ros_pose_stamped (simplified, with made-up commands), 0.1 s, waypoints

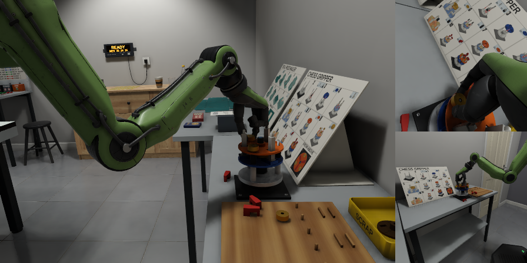R 573 -183 133, 0 -4 -100, 100 -4 0, 10, tips 13 30 124, 17 64 126, 7 45 75, -10 40 67. Base. Camera 52 -676 352, 56 78 -27, 80 -59 -5
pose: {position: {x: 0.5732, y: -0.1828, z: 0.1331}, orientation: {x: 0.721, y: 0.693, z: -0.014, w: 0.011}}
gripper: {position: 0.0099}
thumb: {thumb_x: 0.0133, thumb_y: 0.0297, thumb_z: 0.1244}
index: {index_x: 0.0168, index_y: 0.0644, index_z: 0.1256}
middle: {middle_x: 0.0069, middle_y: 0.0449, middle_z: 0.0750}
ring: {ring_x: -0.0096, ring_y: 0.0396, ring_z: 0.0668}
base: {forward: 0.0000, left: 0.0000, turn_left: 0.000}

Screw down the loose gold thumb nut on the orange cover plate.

pose: {position: {x: 0.5730, y: -0.1836, z: 0.1341}, orientation: {x: 0.721, y: 0.693, z: -0.014, w: 0.011}}
gripper: {position: 0.0087}
thumb: {thumb_x: 0.0167, thumb_y: 0.0282, thumb_z: 0.1244}
index: {index_x: 0.0144, index_y: 0.0659, index_z: 0.1256}
middle: {middle_x: 0.0068, middle_y: 0.0448, middle_z: 0.0750}
ring: {ring_x: -0.0096, ring_y: 0.0396, ring_z: 0.0669}
base: {forward: 0.0001, left: 0.0000, turn_left: -0.001}
